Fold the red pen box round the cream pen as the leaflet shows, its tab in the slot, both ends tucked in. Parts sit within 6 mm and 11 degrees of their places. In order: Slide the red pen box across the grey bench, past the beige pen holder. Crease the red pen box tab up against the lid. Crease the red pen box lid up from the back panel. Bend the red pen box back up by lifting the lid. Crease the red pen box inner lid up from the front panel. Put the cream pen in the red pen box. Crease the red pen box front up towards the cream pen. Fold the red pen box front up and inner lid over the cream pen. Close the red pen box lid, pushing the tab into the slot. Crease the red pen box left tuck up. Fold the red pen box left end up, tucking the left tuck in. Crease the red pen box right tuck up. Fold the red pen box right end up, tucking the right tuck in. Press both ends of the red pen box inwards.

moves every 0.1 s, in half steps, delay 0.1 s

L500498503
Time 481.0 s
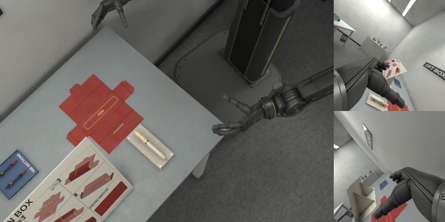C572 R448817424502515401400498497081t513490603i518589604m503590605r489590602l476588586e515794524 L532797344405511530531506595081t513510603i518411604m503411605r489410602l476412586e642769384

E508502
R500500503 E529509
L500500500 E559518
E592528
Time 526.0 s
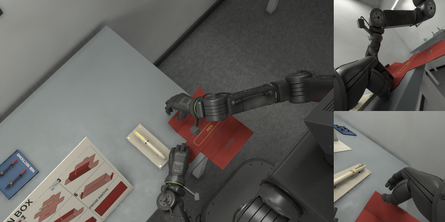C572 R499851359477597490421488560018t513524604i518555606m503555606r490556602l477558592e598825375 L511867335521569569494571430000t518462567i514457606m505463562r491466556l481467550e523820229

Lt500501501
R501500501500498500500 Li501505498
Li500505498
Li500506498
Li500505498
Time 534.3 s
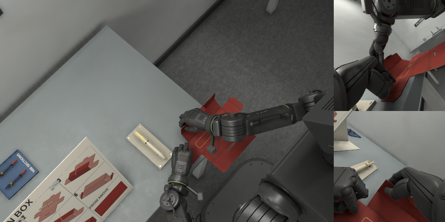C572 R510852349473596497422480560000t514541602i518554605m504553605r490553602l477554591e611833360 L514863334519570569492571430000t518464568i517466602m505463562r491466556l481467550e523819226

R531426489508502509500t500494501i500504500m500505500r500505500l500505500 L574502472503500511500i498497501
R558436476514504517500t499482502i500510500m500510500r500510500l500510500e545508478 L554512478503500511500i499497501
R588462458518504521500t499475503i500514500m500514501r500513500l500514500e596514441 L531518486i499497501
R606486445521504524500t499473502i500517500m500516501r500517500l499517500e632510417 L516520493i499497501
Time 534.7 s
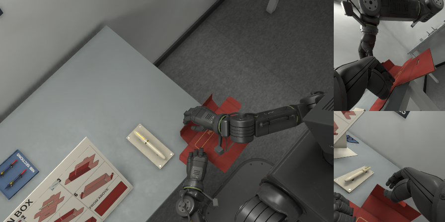C572 R515841346467595502424472559019t514530603i518561605m504561605r490561602l477562592e612833359 L525864330514570570488571431000t518463568i515462604m505463562r491466556l481467550e531817220

R616508435524504524500t499475501i500517500m500518501r500518500l499516498e654496403 L506520497i500499500
R616524430524506524500t500483500i500513500e652480420 L504520499i500499500
R603548423524506524500t500490500i500505500m500506500r500505500e629470442
R584566420524504524500i500499500m500500499e593472464 Li500498501
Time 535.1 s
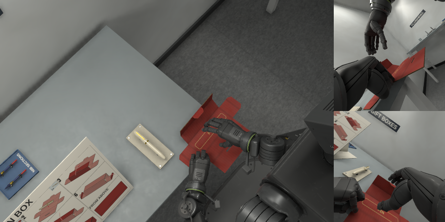C572 R533842337455588515431455557066t513502605i518581605m504580606r490580602l477580590e635833346 L526867329514570570487571431000t518463567i515460604m505463562r491466556l481467550e534819221

R554580424524502524500e550484473 Li500498501
R530582434523502523500e510496479 Li500499500
R509576449523502523500 L500508503i500503499
R499562462521502524500 Li500503499
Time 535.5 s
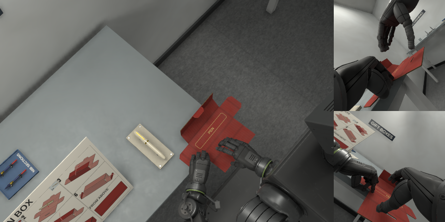C572 R542855325444578528440439551067t513500605i518579606m504579605r490580602l477581590e646830340 L526867329514570570487571431000t518463567i514456606m505463562r491466556l481467550e534819221

R494540477 Li500505498
R497520489507500510500 Li501506498
Li501508497
Li501507498
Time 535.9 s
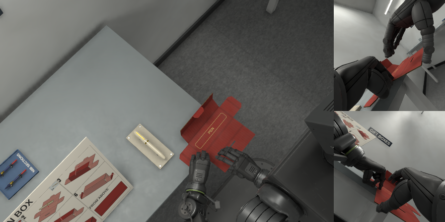C572 R541861321437570535447429546067t513500605i518579606m504579605r490580602l477581590e642831338 L526867329514570570487571431000t518463567i514456606m505463562r491466556l481467550e534819221

hold
Li501507498
hold
R500500503 Li501508497
R499500504
Li501509497
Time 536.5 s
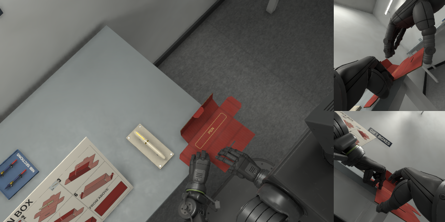C572 R541861321437570535447429546067t513500605i518579606m504579605r490580602l477581590e642831339 L526867329514570570487571431000t518463567i514457605m505463562r491466556l481467550e534819221

R499500504 Li501508497
hold
Li501509497
hold
Li502509497
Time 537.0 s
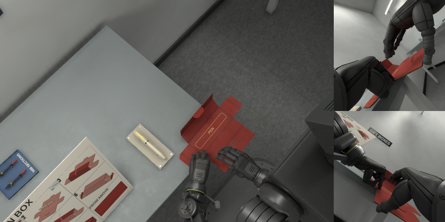C572 R541861321437570535447429546067t513499605i518579606m504579605r490580602l477581590e641831339 L526867329514570570487572431000t518463567i514458605m505463562r491466556l481467550e534819221

L499508504
L496508507
R499502504t500500499 L493508510
R496508507500498500500 L491508511
R491514511500496497500 L490510513
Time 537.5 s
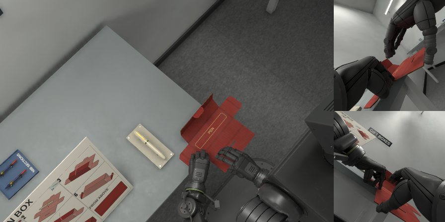C572 R541861321437570535447429546067t513500605i518579606m504579605r490580602l477581590e641831339 L526867330514570570487572431000t518463567i516459605m505463562r491466556l481467550e534819222

R489516514 L487510516i500508497
R490514513499496499500t500500501 L489510514
Li500507497
R497504506500498500500
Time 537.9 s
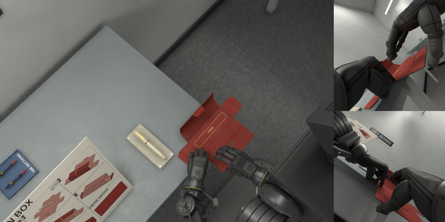C572 R540863323437570534445430545067t513499604i518579606m504579605r490580602l477581590e641832340 L524866331514570570487572431000t518463567i515461604m505463562r491466556l481467550e532819223

Li501506498
hold
Li500505498
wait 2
R497500503
R496500501 Li500504498
hold
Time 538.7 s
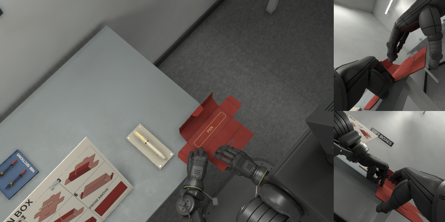C572 R540864323437570533445429544067t513499605i518579606m504579605r490580602l477581590e640832341 L524866331514570570487572431000t518463567i515462604m505463562r491466556l481467550e532819223

hold
hold
R493500504500502500500 Li499501500
R487498504500506500500
R487488504 Li500503499
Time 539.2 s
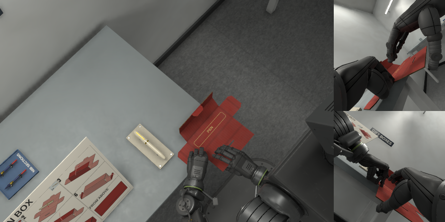C572 R539863323437570533445429545067t513499605i518579606m504579605r490580602l477581590e640832341 L524866331514570570487571431000t518463567i515462604m505463562r491466556l481467550e532819223

R489478503 Li500502499
R492468503499502499500
R491466506496500496500 L497510506
R487464510493500493500t500501500 Li500502499
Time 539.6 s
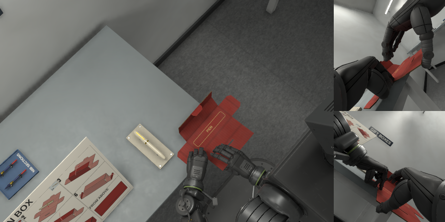C572 R537861323438570535446430546068t513498605i518579606m504579605r490580602l477581590e639832339 L524867331514570570487571431000t518463567i514460604m505463562r491466556l481467550e532820223

R483464514490500490500
R477466520489500489500t500503500
R473468524487500487500t501504500 Li499502499
R470474527489500486500t501506500 Li499501499
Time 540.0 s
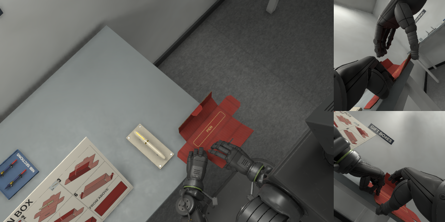C572 R535855325442575532442435549071t512495604i518579606m504579605r490580602l477581589e640832338 L524866331514570570487572431000t518463567i514460605m505463562r491466556l481467550e532820223

R469480531489500486500t502507501
R467486530490500487500
R467490530489500489500t501505501
R469496528489500489500t501506501
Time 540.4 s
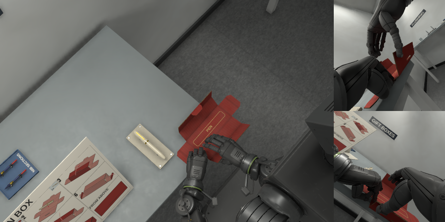C572 R530851329448581526437443553069t512497604i518579606m504579605r490580602l477581589e637832336 L524867331514570570487572431000t518463567i514459605m505463562r491466556l481467550e532820223

R476498524492500491500
R497502506499500499500t501506501 Li499502499
R521504485507500507500
R541512468513500516500 Li499501499
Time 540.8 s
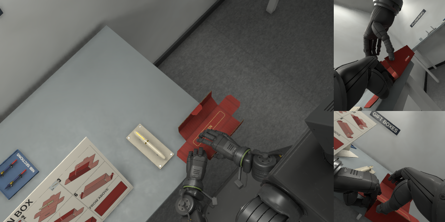C572 R527851332452585522434449556068t513499604i518579606m504579605r490580602l477581589e634833336 L524867331514570570487572431000t518463567i514458605m505463562r491466556l481467550e532820223

R548518461514500517500
R544510465510500513500
R534498472
R521490482t500500499 Li499500499
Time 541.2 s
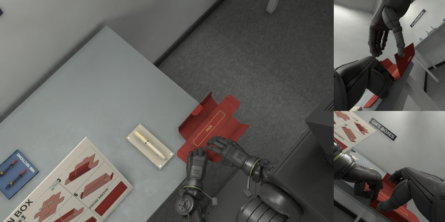C572 R534853327446579528439440552064t513503605i518579606m504579605r490580602l477581589e640831336 L524867331514570570487571431000t518463567i514458605m505463562r491466556l481467550e532820223

Rt500497500
R504498499500500500500t499496500
hold
Li499500500
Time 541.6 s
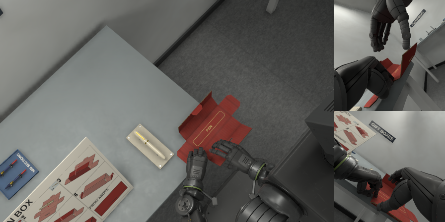C572 R536851324445578529440439551066t513501605i518579606m504579605r490580602l477581589e642831335 L524867331514570570487571431000t518463567i514458605m505463562r491466556l481467550e532820223

hold
Li499500499
Li500502499
hold
Li500502499
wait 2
R497484506503486494500t500504500i500495500m499494500r499495500l500495502e504502524
R493468510506472489500t500509500i500490500m499489500r499489500l500490502 Li499501499
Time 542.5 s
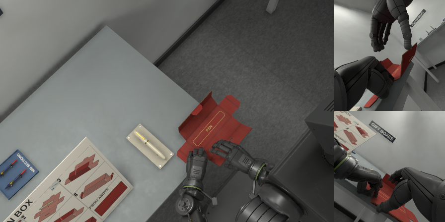C572 R536851324445578529440439551067t512500605i518579606m504579605r490580602l477581589e642831335 L524867331514570570487571431000t518463567i514458605m505463562r491466556l481467550e532820223

R486448517507460484500t500510500i500489500m500488500r500488500l500489502
R479436521507456484500t500509500i500489500m500489500r500489500l500492500 Li499501499
R470432524507456484500t500509500i500495500m500495500r500495500l500496500 Li499500499
R460434525507456484500t500498500i500499500m500500501r500496500l500496500e447512580 L500506503i499500499
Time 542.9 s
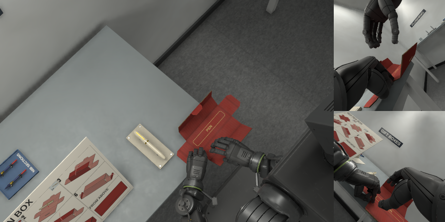C572 R535845326447582521427443537045t513509605i518567606m503567605r489567602l477569592e643831342 L524867331514570570487571431000t518463567i514458605m505463562r491466556l481467550e532820223

R449442528507454484500t500507499i500495499m500497500 L500494503i499500499
R442452529506454483500t500501500i500498500m500498500 L500482500e499494490
R435464531506454483500t500504500 L494476503497500497500
R431474529506454483500t501510498i500495499m500497499 L484474504499500493500i499498500
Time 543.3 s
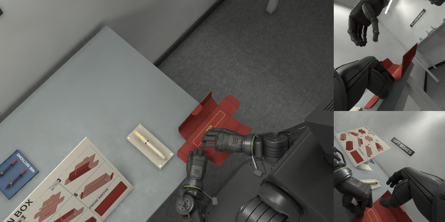C572 R527835330450586512415449514035t513515605i518562605m503563605r489564602l477565592e632833356 L524866332514570570487571431000t518463567i514460604m505463562r491466556l481467550e532819223

R428484527506454483500t500501500i499500500m500499500 L467482504499500490500i500499500
R425488524506454483500t500499500i500501500m500501500 L453492504499500490500
R422494521506456483500m500501500 L456504501499500490500i500499500
R422496518506456483500m500501500 L467512501499500490500i500499500
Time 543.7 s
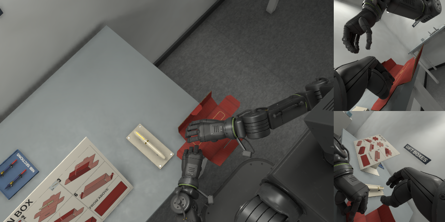C572 R515832334457590503410458489032t513518604i517562605m503562605r489563602l477565592e614829373 L519863332517570569490571430000t518463567i515461604m505463562r491466556l481467550e527818223

R421500514506456483500 L483518500i500499500
R421504508506456483500 L496518499i500499500
R421510505506456483500 L501518499i499498501
R421516503506456483500 L501518499
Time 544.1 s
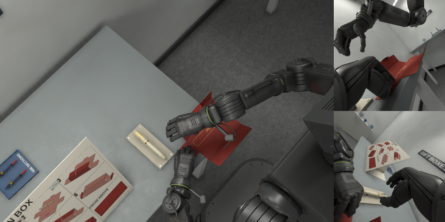C572 R502832336466594497413468464034t513516605i518563605m503563605r489563602l477565592e597820384 L515865332520570569493571430000t518463567i515462604m505463562r491466556l481467550e526819225

R422522501506456483500
R425528501506456483500 L500510500500500500500i500499500
R432532503506456483500 L501508501
R442534504507456484500
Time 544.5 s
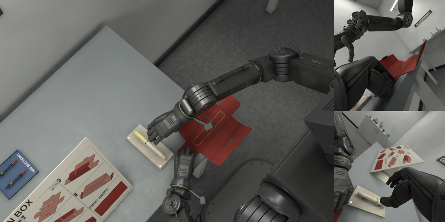C572 R489835336477597494422478441034t513516605i518563605m503563605r489563602l477565592e581808388 L515867332520570569494571430000t518463567i514459605m505463562r491466556l481467550e526819225

R453530504507456484500
R466524503506458486500 Li500501500
R482514501504470490500
hold
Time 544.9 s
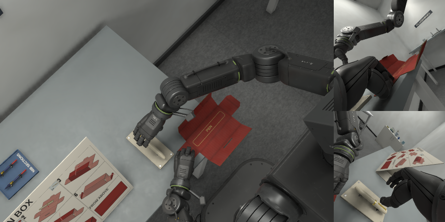C572 R480841337489599493438488422034t513516605i518563605m503563605r489563602l477565592e568800383 L515867332521569569494571430000t518463567i514459605m505463562r491466556l481467550e526820225

R500502500 Li500502499
Li500503499
hold
hold
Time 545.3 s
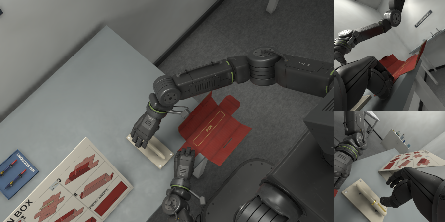C572 R479842337491599494444490418034t513516605i518563605m503563605r489563602l477565592e565799380 L515867332521569569494571430000t518463567i514458605m505463562r491466556l481467550e526820225

hold
Li501504499
R503498500
Li501505498
R503498500
R503498500
Li500502499
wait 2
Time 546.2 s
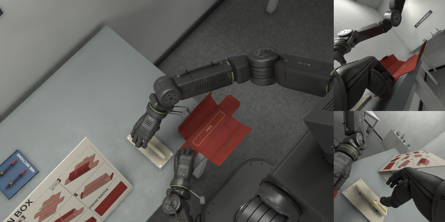C572 R479841336491599494443490418034t513516605i518563605m503563605r489563602l477565592e565799381 L515867332521569569494571430000t518463567i514459605m505463562r491466556l481467550e526820226

R503526500e500502497
R504552501e499502496
R504572501e496500493
R504576501e492496491
R503568500e489496489
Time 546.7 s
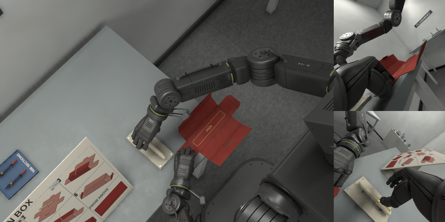C572 R480848336491599493443490418034t513516605i518563605m503563605r489563602l477565592e565799380 L515867332521569569494571430000t518463567i514459605m505463562r491466556l481467550e526819226

R501556501500500500500e490498487
R501540501e492498489
R501526501e493498493
R501514501
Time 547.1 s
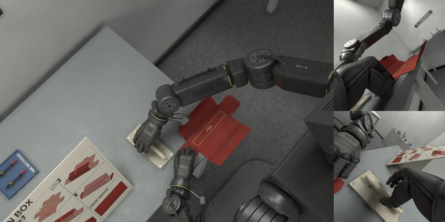C572 R480859336491599493443490418034t513516605i518563605m503563605r489563602l477565592e564799378 L515867332521569569494571430000t518463567i514459605m505463562r491466556l481467550e526819226

R501506501
hold
hold
Rt500503500i500497500m500497500r500497500l500497500 Li500501499
Rt500505500i500495500m500495500r500495500l500495500
